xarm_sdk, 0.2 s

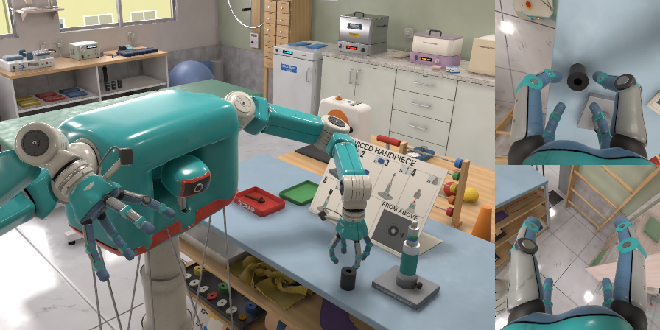R 350 -353 446, 74 20 -64, -2 -95 -31, 126, tips 0 -73 123, 72 0 123, 0 72 123, -72 0 123. L 409 310 95, 0 0 -100, -76 65 0, 62, tips 0 38 123, 38 0 123, 0 -38 123, -38 0 123. Base. Camera 906 -789 869, -56 73 -39, 79 61 0
right.set_servo_cartesian([350.4, -353.4, 446.5, -154.2, -44.3, -19.7])
right.set_gripper_position(850)
right.move_thumb(0.0, -72.6, 123.2)
right.move_index(72.4, 0.0, 123.3)
right.move_middle(0.0, 72.4, 123.3)
right.move_ring(-72.4, 0.0, 123.3)
left.set_servo_cartesian([409.4, 310.1, 94.8, 179.9, 0.3, -130.3])
left.set_gripper_position(420)
left.move_thumb(0.0, 37.9, 123.0)
left.move_index(37.6, 0.0, 122.9)
left.move_middle(0.0, -37.8, 123.1)
left.move_ring(-37.6, 0.0, 123.1)
base.move(0.0, 0.0, 0.0)

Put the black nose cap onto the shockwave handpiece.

right.set_servo_cartesian([350.7, -353.4, 446.4, -154.2, -44.3, -19.7])
right.move_middle(0.0, 72.3, 123.3)
left.set_servo_cartesian([410.8, 310.5, 74.5, 179.9, 0.3, -130.4])
left.set_gripper_position(355)
left.move_thumb(0.0, 33.9, 122.0)
left.move_index(32.6, 0.0, 121.9)
left.move_middle(0.0, -31.8, 122.1)
left.move_ring(-31.6, 0.0, 122.1)
